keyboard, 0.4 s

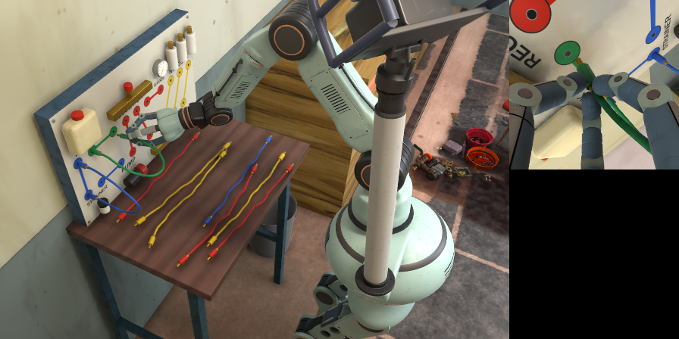R -330 885 1037, -94 32 -10, 22 38 -90, 7, tips 0 -16 148, 9 2 145, -9 2 145. Base. Camera 1948, 0 70 72, 100 -1 0

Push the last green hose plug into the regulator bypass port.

> a2 f1 w2 x7 thumb 0 1 -1 index 6 0 3
